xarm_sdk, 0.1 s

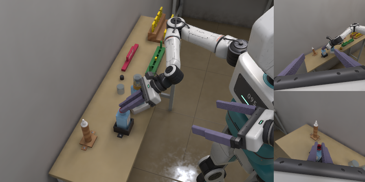R 543 -252 148, 80 -9 -60, -11 -99 0, 17. L 355 64 410, 52 -76 -39, -85 -52 -11, 128. Camera 701 483 1088, -19 -64 -75, -95 30 -1
right.set_servo_cartesian([543.2, -251.5, 147.5, 180.0, -53.4, -6.1])
right.set_gripper_position(111)
left.set_servo_cartesian([355.4, 64.3, 410.5, -163.7, -66.2, -73.6])
left.set_gripper_position(850)

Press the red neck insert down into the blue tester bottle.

right.set_servo_cartesian([543.0, -252.3, 145.7, 179.7, -52.3, -5.9])
left.set_servo_cartesian([355.8, 64.3, 410.7, -163.8, -66.1, -73.4])
